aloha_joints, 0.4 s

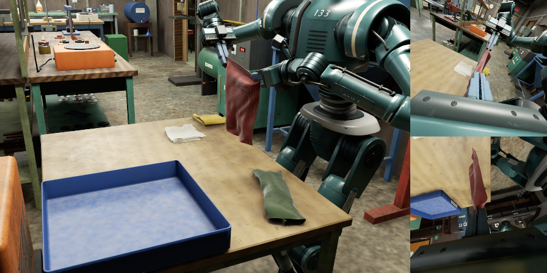R joints 41 65 -26 133 111 -80 149, 318 -153 293, -1 67 -74, -100 -1 1, 2. L joints 19 59 -27 139 104 -42 -27, 320 60 290, 13 -96 -27, -97 -18 16, 2. Torso joints 434. Base. Camera 873 958 518, -37 -85 -37, -92 40 2
[0.337, 1.028, -0.466, 2.419, 1.820, -0.735, -0.479, 0.02, 0.724, 1.140, -0.453, 2.319, 1.938, -1.392, 2.608, 0.02, 0.434, 0.000, 0.000, 0.000]

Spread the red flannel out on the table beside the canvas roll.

[0.352, 1.016, -0.487, 2.388, 1.819, -0.760, -0.466, 0.03, 0.709, 1.132, -0.467, 2.298, 1.921, -1.385, 2.599, 0.03, 0.434, 0.000, 0.000, 0.000]
